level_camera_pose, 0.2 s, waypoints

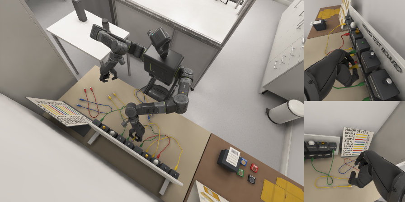R -197 784 514, 11 96 -25, -91 0 -41, 13, tips 17 27 106, 17 66 108, 6 44 74, -10 40 66, -21 39 59. L -31 964 186, -33 86 -39, -87 -11 49, 1, tips 18 -35 106, 19 -57 108, 7 -45 63, -10 -42 56, -22 -41 51. Base. Camera 1105, 8 89 44, 100 -9 0
R451696379511596475409500459013t500500500i500500500m500500500r500500500l500500500 L492741296467586461413489549001t500500500i500500500m500500500r500500500l500500500 B500500500

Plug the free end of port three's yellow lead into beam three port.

R451696378511596475409500459013i500501500 L491741295468586460414490550001t503482489i504519487 B500499500
